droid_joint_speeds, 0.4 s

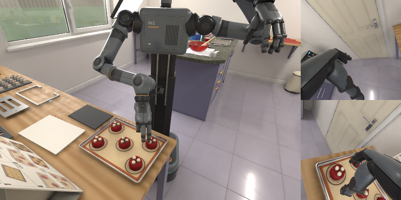R joints 31 30 -57 101 12 -70 59, 565 -25 77, -1 1 -100, 99 16 0, 74, tips 17 2 124, 28 92 125, 6 92 125, -13 40 66. L joints 1 80 33 137 77 -99 53, 440 358 445, 0 -1 -100, -97 -24 0, 96, tips 17 13 122, 29 -106 123, 6 -107 125, -18 -107 121. Torso joints 802. Base. Camera 1081 56 572, -84 -11 -53, -14 99 2

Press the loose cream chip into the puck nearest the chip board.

[0.08, -0.16, -0.06, -0.23, -0.03, 0.08, 0.01, 0.23, 0.000, 0.000, 0.000, 0.000, 0.000, 0.000, 0.000, 0.000, 0.000, 0.000, 0.000, 0.000, 0.00, 0.00, 0.00, 0.00, 0.00, 0.00, 0.00, 0.00, 0.000, 0.000, 0.000, 0.000, 0.000, 0.000, 0.000, 0.000, 0.000, 0.000, 0.000, 0.000, 0.001, 0.000, 0.000, 0.000]
